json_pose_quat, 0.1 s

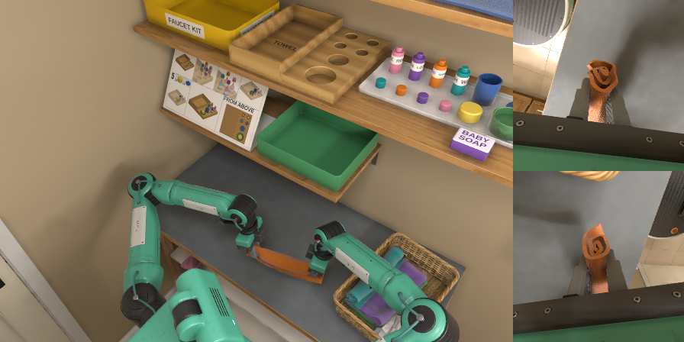R 504 -50 145, -5 15 -99, -96 -26 1, 18. L 450 149 147, 4 -16 -99, 97 26 0, 19. Base. Camera -167 -389 1362, 54 45 -71, 61 -79 -4
{"right": {"position": [0.504, -0.050, 0.145], "rotation": [0.044, -0.792, 0.605, 0.065], "gripper": 0.018}, "left": {"position": [0.450, 0.149, 0.147], "rotation": [0.066, 0.607, 0.790, -0.051], "gripper": 0.019}, "base": [0.000, 0.000, 0.000]}

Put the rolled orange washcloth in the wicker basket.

{"right": {"position": [0.516, -0.079, 0.154], "rotation": [0.041, -0.818, 0.570, 0.067], "gripper": 0.016}, "left": {"position": [0.449, 0.114, 0.156], "rotation": [0.068, 0.572, 0.816, -0.049], "gripper": 0.017}, "base": [0.000, 0.000, 0.001]}
